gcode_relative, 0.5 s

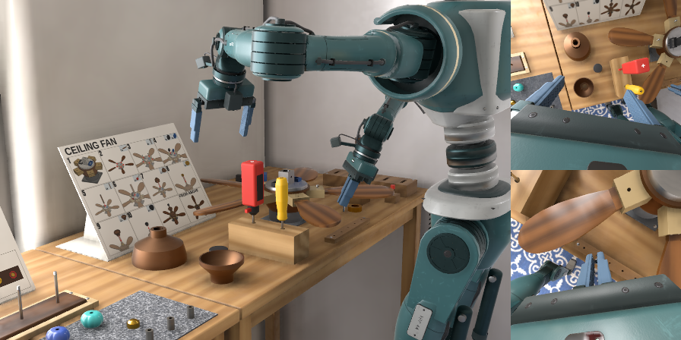R 325 -66 877, 34 23 -91, 68 -73 6, 8. L 446 297 1102, 31 -15 -94, -42 -91 0, 110. Base. Camera -422 1430 1358, 55 -80 -23, -83 -56 -1

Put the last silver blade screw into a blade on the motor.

T1 G91 G1 X66.7 Y-17.6 Z55.8 A1.2 B2.0 C-0.7 S0.0
T2 G91 G1 X0.0 Y0.0 Z0.0 A0.0 B0.0 C0.0 S110.0
